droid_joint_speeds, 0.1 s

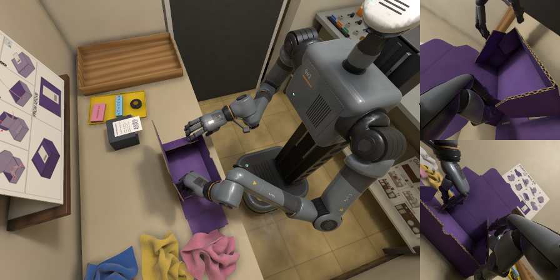R joints -4 18 -41 128 -37 -61 36, 505 -84 101, 54 -10 -84, 83 20 51, 85, tips 16 -4 123, 28 99 124, 6 97 125, -17 97 121. L joints 16 28 -23 112 39 -57 -31, 603 103 50, 42 -3 -91, -45 86 -24, 0, tips 16 -40 122, 24 -53 125, 6 -54 124, -13 -53 121. Torso joints 608. Base. Camera 617 345 857, -17 -46 -87, -96 29 4

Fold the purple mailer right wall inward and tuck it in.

[-0.25, 0.05, 0.07, -0.22, -0.63, 0.73, 0.61, 0.17, 0.000, 0.031, 0.005, 0.003, -0.023, 0.002, 0.000, -0.017, 0.000, -0.002, -0.014, 0.000, 0.00, 0.00, 0.00, -0.01, 0.00, 0.00, 0.00, 1.00, 0.000, 0.000, 0.000, 0.000, 0.000, 0.000, 0.000, 0.000, 0.000, 0.000, 0.000, 0.000, 0.001, 0.000, 0.000, 0.00]
